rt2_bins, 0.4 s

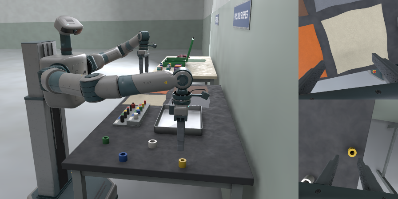R 749 -506 88, 0 1 -100, 0 -100 -1, 50. L 422 434 190, 0 0 -100, -9 -100 0, 128. Base. Camera 799 -1440 534, -17 95 -28, 98 18 -1

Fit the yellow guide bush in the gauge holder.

0 130 125 109 129 129 128 156 128 128 128 128 128 128 0 128 128 128
